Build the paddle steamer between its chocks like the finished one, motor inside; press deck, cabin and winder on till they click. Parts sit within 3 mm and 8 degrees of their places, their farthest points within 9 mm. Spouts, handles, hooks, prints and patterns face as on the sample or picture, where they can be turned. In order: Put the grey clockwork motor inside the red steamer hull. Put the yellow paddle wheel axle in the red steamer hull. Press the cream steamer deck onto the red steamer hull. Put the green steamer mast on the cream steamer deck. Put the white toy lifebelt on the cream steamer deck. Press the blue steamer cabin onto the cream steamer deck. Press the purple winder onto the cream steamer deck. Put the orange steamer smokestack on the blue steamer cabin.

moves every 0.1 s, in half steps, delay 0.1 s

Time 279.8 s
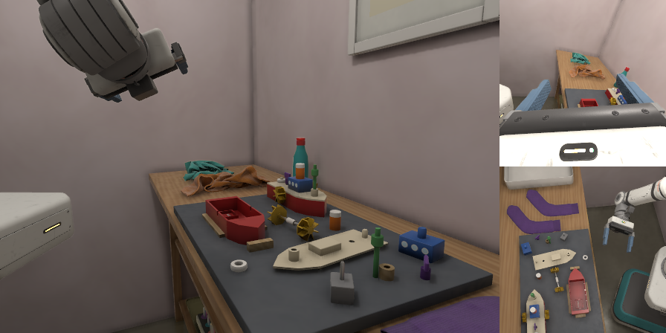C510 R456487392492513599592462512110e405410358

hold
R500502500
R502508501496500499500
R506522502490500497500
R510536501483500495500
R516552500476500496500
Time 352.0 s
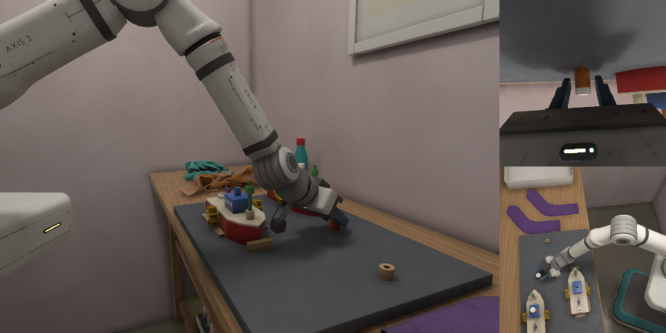C510 R547563426563561548439501579039e456452388

hold
hold
hold
R500498500
R500488500
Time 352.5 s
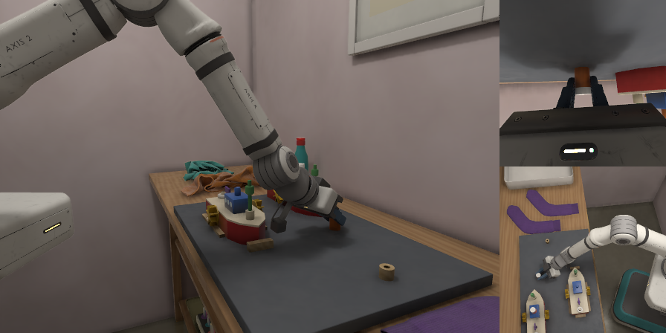C510 R547562426563561548439501579024e456452388

R498472499
R498448499
R494426500
R481410501500502500500
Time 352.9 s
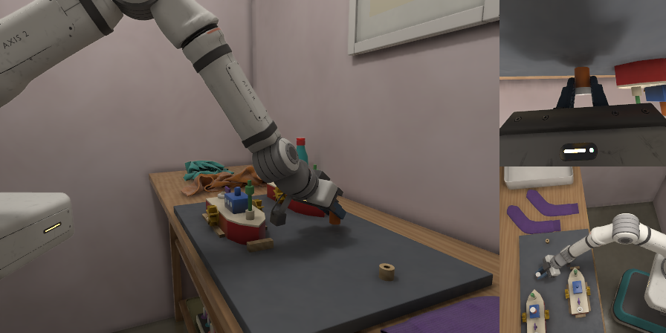C510 R547559426563561548439501579024e454448387

R462406502500506500500
R439416504500508500500
R419432507500510500500
R407454508500512500500
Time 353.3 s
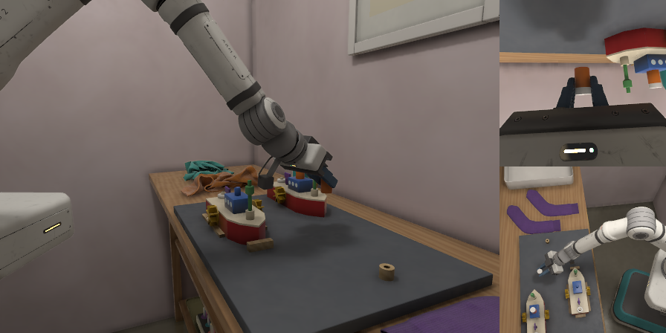C510 R539539427565561546442501581024e442433387

R398468508500514500500
R394482509499514502500
R392492508499514502500
R394502509500514500500
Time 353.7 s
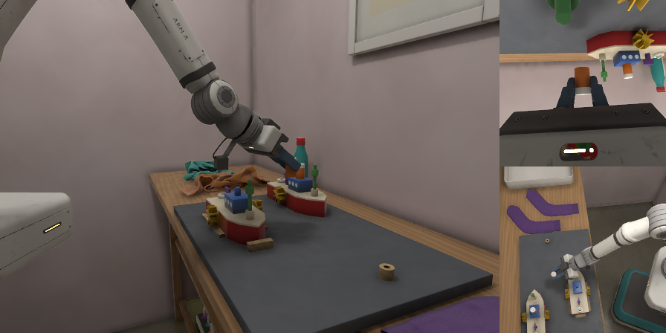C510 R519531428569561540450501586024e426421389

R398510508500514500500
R412516505499514502500
R429520503499510502500
R454522502500506500500
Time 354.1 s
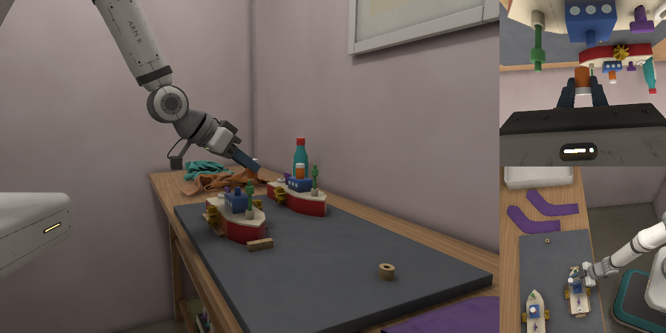C510 R498533429572561533459500591024e416415392

R477518502
R491512502502502501500
hold
hold
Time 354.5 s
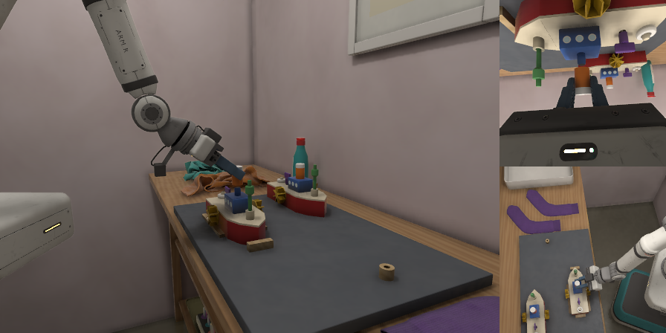C510 R491536429573561531461500592024e415416395

hold
R500502500
R500506500
R500512500
R500516500
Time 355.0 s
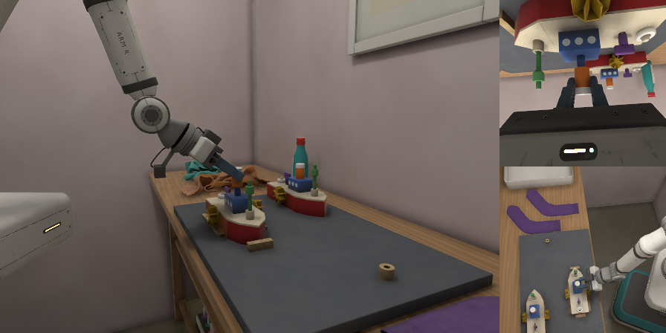C510 R491537430573561531462500592024e416416395

R500516500
R500516500
R500518500
R500518500
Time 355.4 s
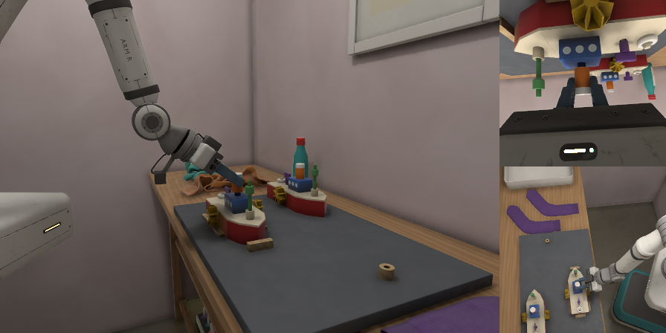C510 R491541429573561531462500592024e419418396

R500516500499500502500
R500516500
R500516500497500503500
R500518500
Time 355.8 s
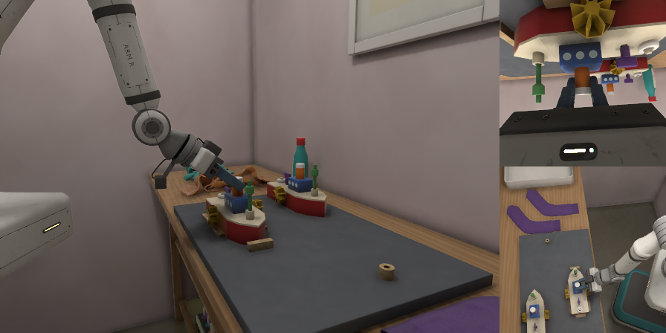C510 R491543430573561531462500592024e421420398

hold
hold
R500510500499500504500
R500504500501500502500
R500502500
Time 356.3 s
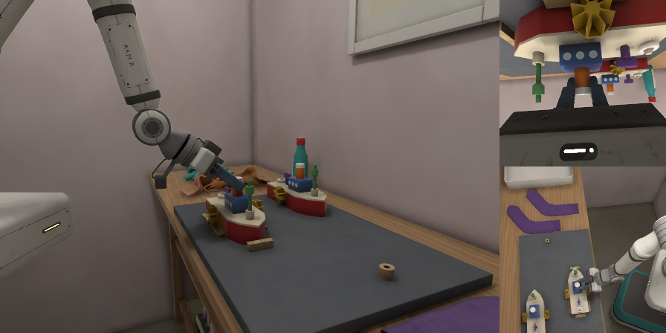C510 R491543430573561530462501592024e421420398

hold
hold
R500502500500500500513
hold
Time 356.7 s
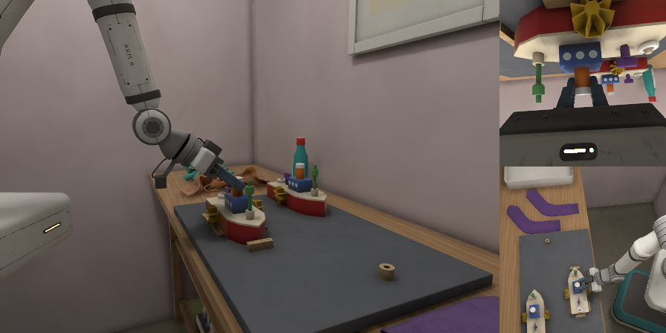C510 R492543430573561531462500592024e421420397

hold
hold
R496494499
R493486496
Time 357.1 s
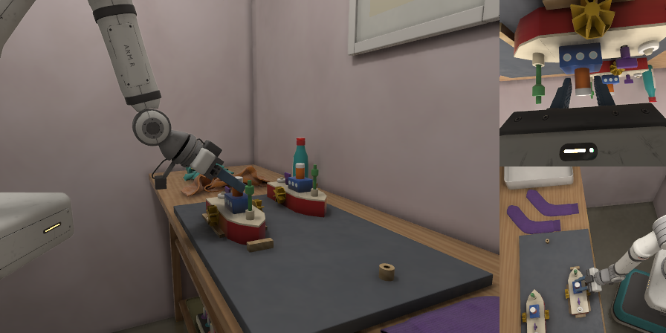C510 R491543430573561531462500592037e421420398

R485470494
R476452489
R464434486500500500512
R457420484
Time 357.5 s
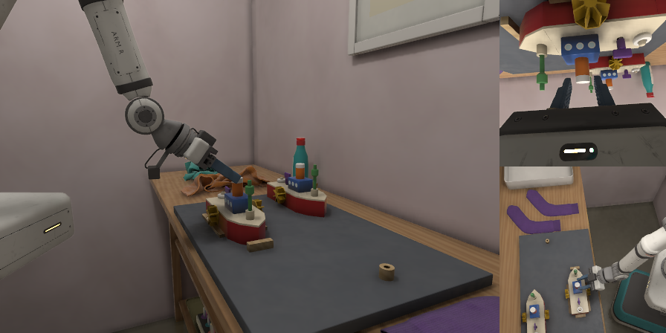C510 R488536428573561531461500592037e415415395

R455422484500500500523
R461434485
R472454488
R483470493
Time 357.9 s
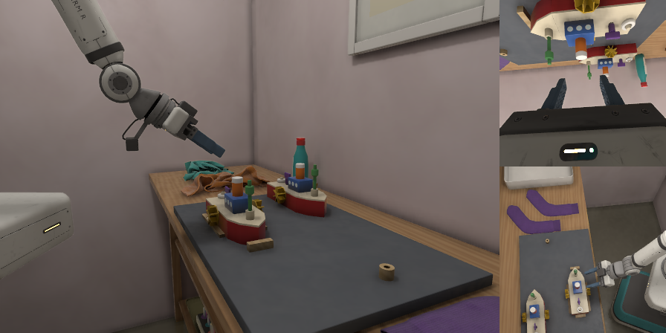C510 R480522425573561531461500592055e396407385

R493482496
hold
hold
hold
